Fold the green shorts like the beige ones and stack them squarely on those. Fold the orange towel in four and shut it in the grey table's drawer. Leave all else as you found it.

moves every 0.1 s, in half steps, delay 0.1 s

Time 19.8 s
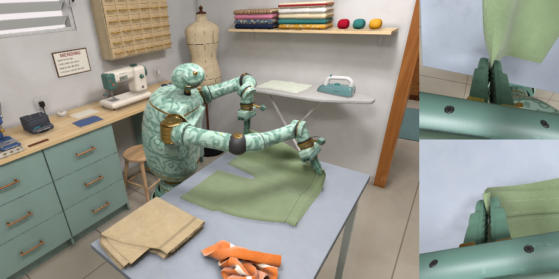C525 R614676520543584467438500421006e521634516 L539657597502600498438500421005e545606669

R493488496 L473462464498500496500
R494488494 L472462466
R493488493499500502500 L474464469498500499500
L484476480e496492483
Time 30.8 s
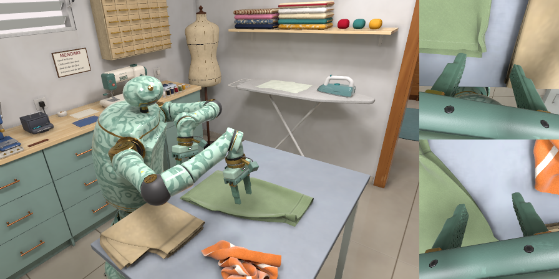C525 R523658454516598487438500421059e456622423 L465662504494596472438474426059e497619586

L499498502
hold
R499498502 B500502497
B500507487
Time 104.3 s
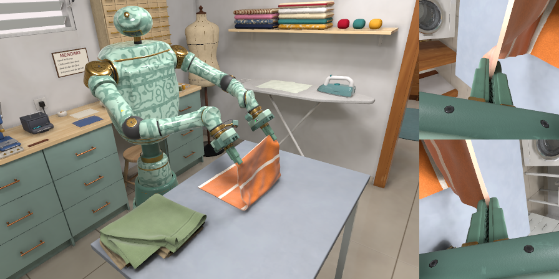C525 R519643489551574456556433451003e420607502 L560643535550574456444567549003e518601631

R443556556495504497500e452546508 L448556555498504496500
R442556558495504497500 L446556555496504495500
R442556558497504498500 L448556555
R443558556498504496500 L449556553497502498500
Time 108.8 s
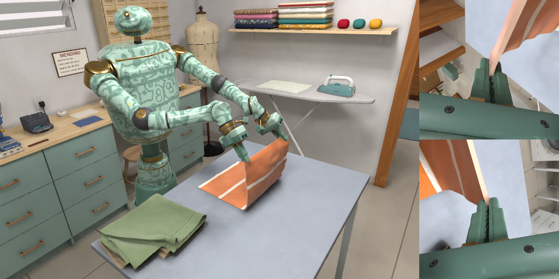C525 R527638483545579458558438446003e429601506 L573640529569572491442562554003e508597603

R457530537498500499500e460538489 L459532542e512546560
R451542542498500499500e456540491 L454542546498500499500
R445552548498502499500 L446554551498500499500
R440554552497502498500 L441556555499500497500
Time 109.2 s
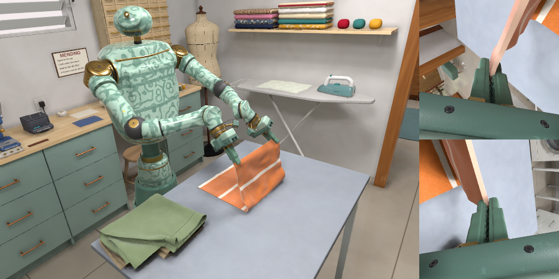C525 R518646492547577457557436448003e419610504 L563648538570571490443564552003e509607617

R440554552 L442556558499500497500
R440554552498500499500 L442556558499500497500
R443556552498500499500 L444558554498500496500
R449556546 L449558550
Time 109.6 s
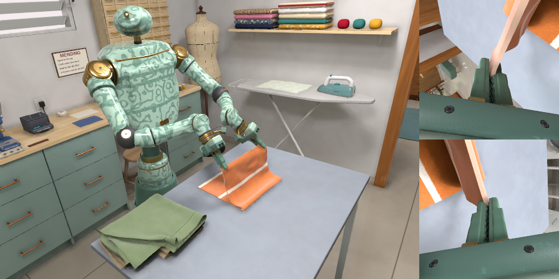C525 R505657503548576456556435449003e409620506 L551659549572569489445565552003e505617630

R454554542498502499500 L452556545
R456554539 L456556543
R456554539498500499500 L456556543498500499500e484520540
R458554540 L456556543
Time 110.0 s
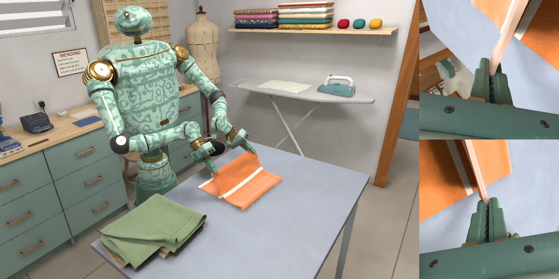C525 R497667511548575455555434449003e403625509 L543669558572568489445566551003e502622636

R459552538498500499500 L460552541
R467540529 L468542532
R476530523 L478532524
R481526519e492506505 L480526520
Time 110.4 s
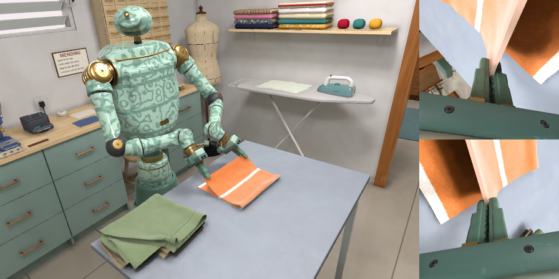C525 R488678520549574454554433450003e396630514 L534681566572568488445567550003e498626643

R482526517 L481526519
R480524516 L481526519
R480522516 L484522518
R489512510 L491512511
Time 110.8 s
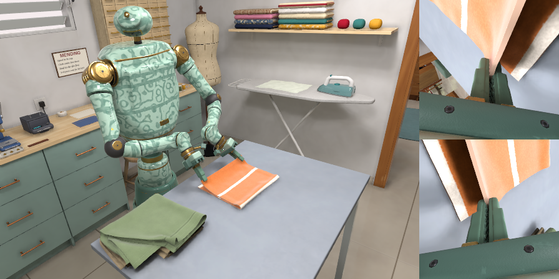C525 R484684523549574454554433450003e394631514 L530686569572568488445567550003e496628645

hold
hold
hold
hold
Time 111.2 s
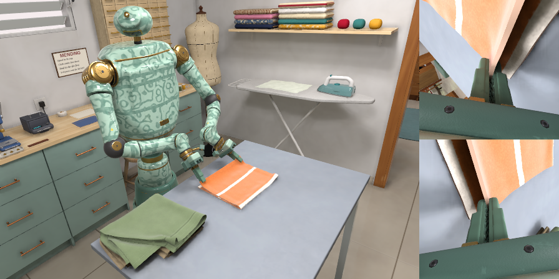C525 R483685524549574454554433450003e394631515 L529687570572568488445567551003e495628646

R498506499 L499502502
R498512499500500500510 L499506502500502500510
R500506500500500500507 L500504500500502500507
R501498498500500500512 L503498499500500500517
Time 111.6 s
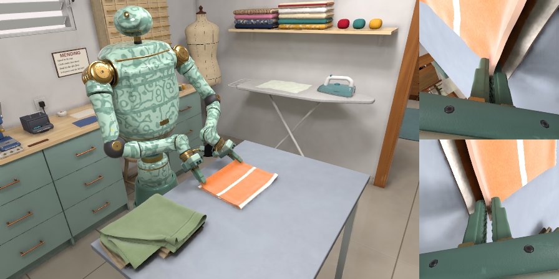C525 R483687524549574454554433450013e393632515 L529688571572568488446567551012e495628646

R503496499 L501496498
R502496501500500500508
R492496509 L490498508
R482496517 L479496518
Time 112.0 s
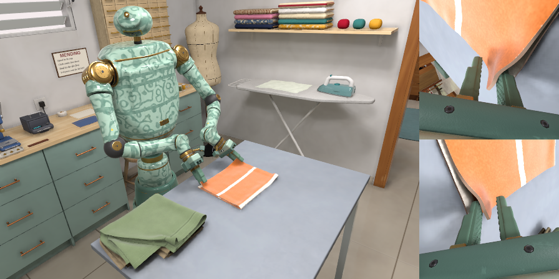C525 R483686524549574455554433450021e394631515 L529688570572568488446567551020e496628646

R477496521 L476496523
R476496523500502500503 L476496523500500500504
R477492521 L477494521e495500518
R477488521 L478488519e497498519
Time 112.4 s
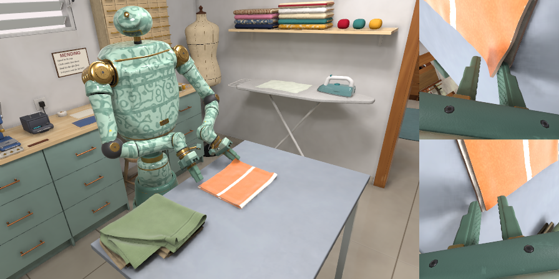C525 R478685529549574454554433449024e389633518 L523687576572568488445567551024e494629652

R478484519 L478484519e494500520
R479482518500498500505 L478480519498500499505e497500524
R487470506500496500500 L483468515491506506500
R496456495500494500503 L487454513484514514500
